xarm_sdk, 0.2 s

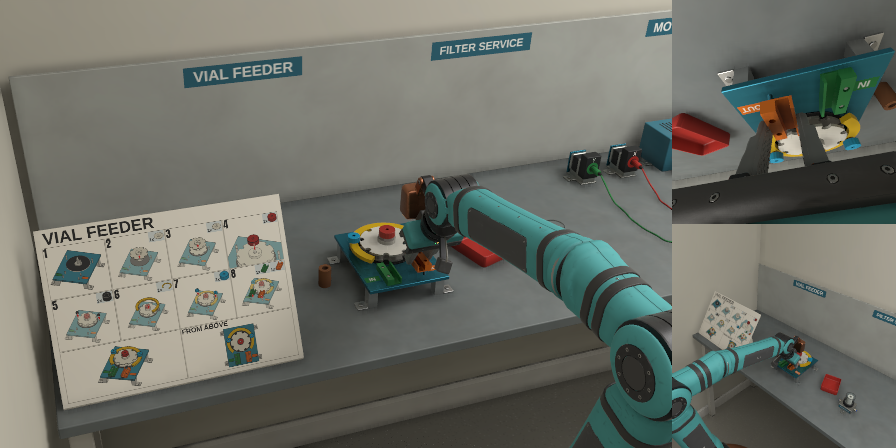R 479 -263 88, 43 -28 -86, 55 84 0, 29. Camera -206 934 1012, 51 -68 -53, -79 -61 2
arm.set_servo_cartesian([478.7, -263.1, 87.5, -179.9, 31.2, 146.8])
arm.set_gripper_position(224)

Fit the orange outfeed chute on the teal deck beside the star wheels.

arm.set_servo_cartesian([478.8, -262.8, 83.4, -179.9, 31.2, 146.9])
arm.set_gripper_position(147)
